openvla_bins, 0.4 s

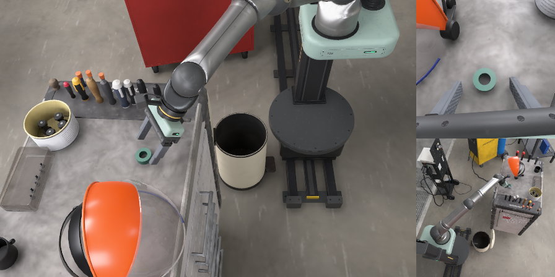R -153 23 985, -49 69 53, -46 -72 52, 77. Base. Camera 1823, -9 -55 -83

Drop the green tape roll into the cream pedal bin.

120 139 136 128 127 129 178 128 128 128
